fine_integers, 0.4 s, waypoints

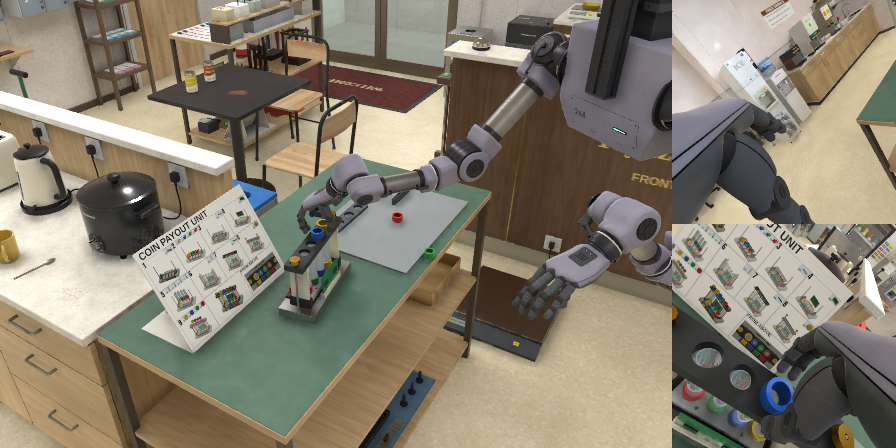R 662 -373 204, -1 1 -100, 68 -73 -1, 50, tips 14 14 124, 23 79 125, 5 79 125, -11 40 66, -27 38 60. L 470 294 367, 34 -3 -94, -94 -3 -33, 96, tips 15 12 123, 26 -105 124, 5 -106 125, -16 -106 122, -40 -102 103. Base. Camera 1179 941 1116, -34 -77 -53, -91 42 -3
66202,-37321,20416,-29134,-11465,157,5036,1445,1401,12406,2343,7934,12509,500,7940,12525,-1132,4021,6607,-2708,3779,5959,47029,29355,36694,-20721,20307,-3935,9600,1504,1198,12309,2592,-10543,12443,500,-10620,12530,-1612,-10633,12168,-3972,-10203,10318,0,0,0

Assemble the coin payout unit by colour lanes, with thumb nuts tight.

62524,-37191,25348,-29255,-11215,96,5040,1457,1376,12407,2368,7943,12509,500,7947,12521,-1157,4076,6552,-2736,3773,5908,47043,29348,36702,-20720,20307,-3937,9600,1500,1194,12310,2592,-10540,12445,500,-10616,12531,-1612,-10633,12168,-3972,-10201,10319,-15,0,0
